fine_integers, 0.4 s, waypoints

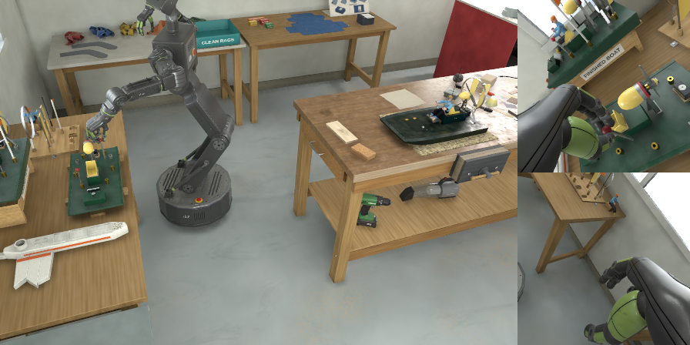R 301 -357 294, 0 1 -100, 58 82 1, 64, tips 15 7 124, 24 86 125, 6 87 126, -10 41 66, -21 39 59. L 158 757 233, 1 -1 -100, -91 -41 -1, 5, tips 15 -35 124, 24 -55 125, 6 -55 125, -10 -43 56, -22 -42 51. Base. Camera -663 2154 1231, 8 -78 -62, -99 -10 1
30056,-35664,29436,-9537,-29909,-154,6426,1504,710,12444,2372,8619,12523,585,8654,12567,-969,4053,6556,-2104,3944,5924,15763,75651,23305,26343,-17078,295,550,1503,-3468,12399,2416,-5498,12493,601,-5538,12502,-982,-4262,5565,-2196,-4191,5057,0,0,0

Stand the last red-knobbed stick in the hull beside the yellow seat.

30147,-35546,29447,-9537,-29910,-138,6470,1506,719,12446,2368,8620,12526,583,8748,12571,-971,4052,6563,-2165,3943,5934,14336,82027,18631,26376,-17084,55,0,1553,-5298,11755,2184,-4610,12188,554,-4595,12017,-1021,-4231,5602,-2151,-4170,5072,-9,10,1
